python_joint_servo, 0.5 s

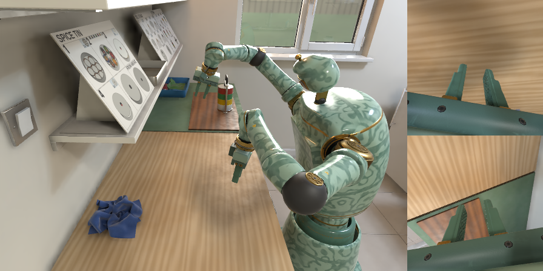R joints 152 33 -112 86 -113 115 -81, 608 -240 277, 27 -20 -94, 96 2 28, 29. L joints 122 51 -85 128 137 -116 97, 460 187 134, 14 0 -99, 33 94 4, 29. Torso joints 151. Base. Camera 558 911 676, 2 -88 -47, -100 -4 2
right.servo_j([2.649, 0.580, -1.963, 1.508, -1.971, 2.002, -1.420])
right.gripper.move(0.029)
left.servo_j([2.125, 0.885, -1.487, 2.236, 2.387, -2.024, 1.694])
left.gripper.move(0.029)
torso.move(0.151)
base.move(0.000, 0.000, 0.000)

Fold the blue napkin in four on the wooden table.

right.servo_j([2.649, 0.579, -1.963, 1.508, -1.971, 2.002, -1.420])
left.servo_j([2.126, 0.886, -1.486, 2.236, 2.387, -2.024, 1.694])
base.move(0.029, 0.098, -0.001)
